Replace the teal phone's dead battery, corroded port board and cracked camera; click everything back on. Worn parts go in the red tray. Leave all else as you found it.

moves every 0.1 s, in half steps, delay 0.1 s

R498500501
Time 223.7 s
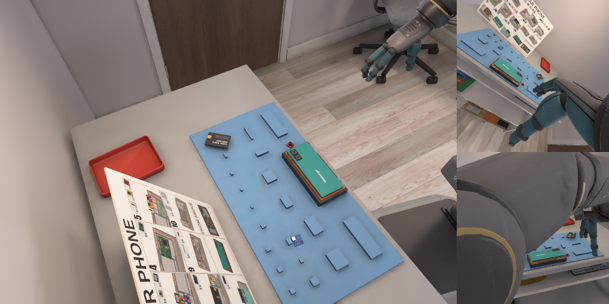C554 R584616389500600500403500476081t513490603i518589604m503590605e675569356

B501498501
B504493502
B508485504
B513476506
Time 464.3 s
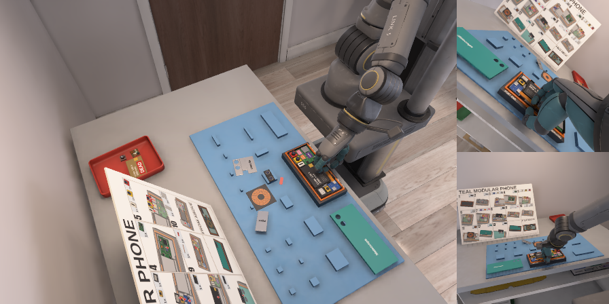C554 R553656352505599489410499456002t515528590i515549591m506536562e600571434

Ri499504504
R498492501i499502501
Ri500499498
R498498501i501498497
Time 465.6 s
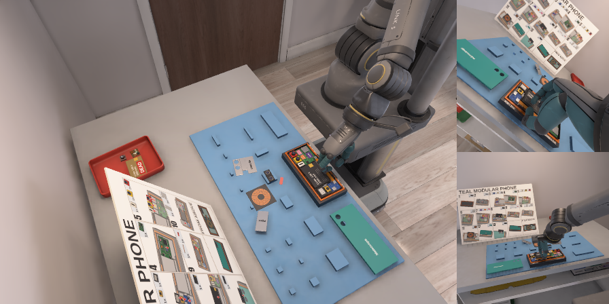C554 R554650347505599489410500456003t515528590i515551592m506536562e597571433

R502492474
hold
R499498498
hold
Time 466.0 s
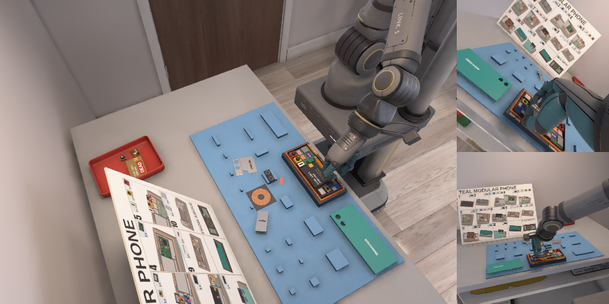C554 R555649343505599489410500456003t515528590i515551592m506536562e594570431

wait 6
R496496514
R495496527
R492508543
R492526549
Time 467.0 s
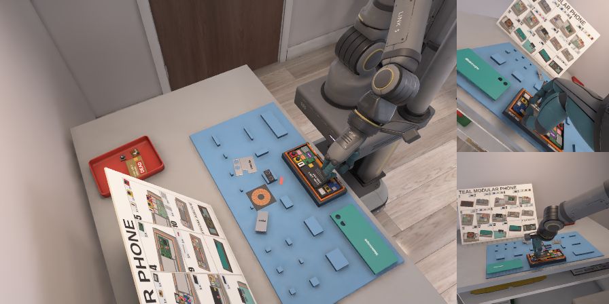C554 R554648345505599489410500456003t515528590i515551592m506536562e597571433

R492538545
R494540532
R496532518
R496524508
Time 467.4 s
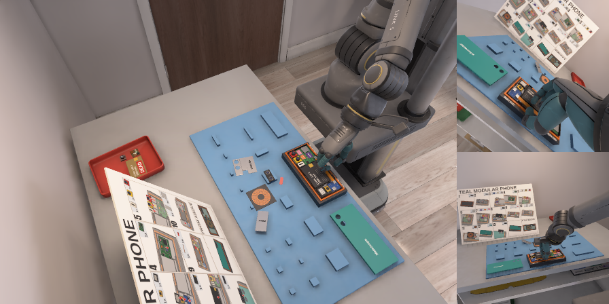C554 R554654352505599489410500456003t515528590i515551592m506536562e600571435

R497520503
R498518501
R500518500
R501520502
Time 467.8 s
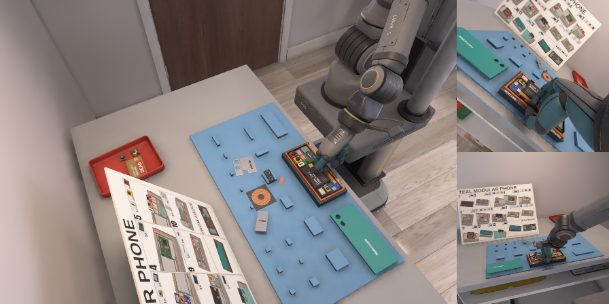C554 R553657352505599489410500456002t515528590i515550590m506536562e600571434

R501518502
R501516502i499502503
R501506502i499502504
R501496502i499503505
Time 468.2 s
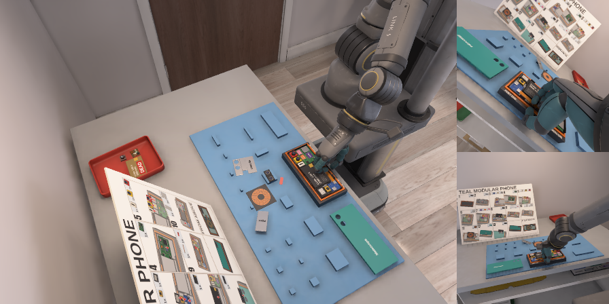C554 R553657352505599488410499456002t515528590i516549589m506536562e600571433

R501488502i499503505
R501484502i499503505
hold
R498490501i500501500
